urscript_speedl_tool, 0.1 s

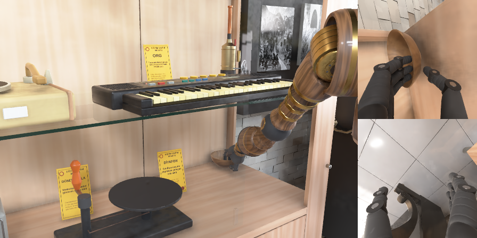R 944 714 1214, 0 100 0, -98 0 20, 126, tips 0 -75 145, 23 74 147, 0 74 147, -23 74 147. L 256 589 1540, -15 66 73, 13 75 -65, 22, tips 0 22 145, 23 -19 146, 0 -17 146, -23 -19 147. Camera 1182, 0 23 97, 100 0 0

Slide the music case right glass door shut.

speedl(in_tool([0.000, 0.000, 0.000, 0.00, 0.00, 0.00]), a=5) # right
rq_move(0) # right
set_thumb([0.000, 0.000, 0.000]) # right
set_index([0.000, 0.000, 0.000]) # right
set_middle([0.000, 0.000, 0.000]) # right
set_ring([0.000, 0.000, 0.000]) # right
speedl(in_tool([0.000, 0.000, -0.004, 0.00, 0.00, 0.00]), a=5) # left
rq_move(206) # left
set_thumb([0.000, 0.000, 0.000]) # left
set_index([0.000, 0.000, 0.000]) # left
set_middle([0.000, 0.000, 0.000]) # left
set_ring([0.000, 0.000, 0.000]) # left
